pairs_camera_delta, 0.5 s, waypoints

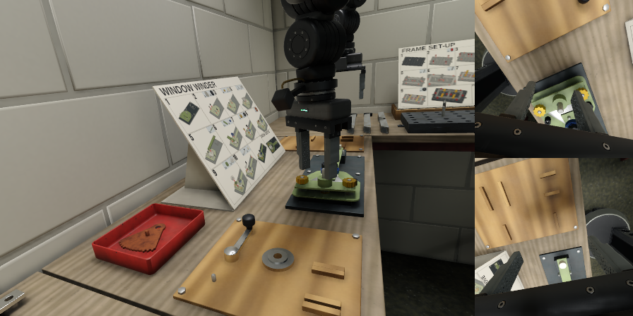R 325 -193 830, 10 95 29, 90 3 -43, 100. L 145 16 484, 11 95 29, -46 -21 86, 56. Base. Camera 1126, -11 -95 -29

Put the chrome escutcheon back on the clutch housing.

R: position x=-1 y=+0 z=+0 rotation rx=+0.0 ry=+0.0 rz=-0.1 | L: position x=-89 y=+102 z=-109 rotation rx=-0.1 ry=+0.0 rz=-0.1 | base forward=+0 left=+0 turn_left=+0.0
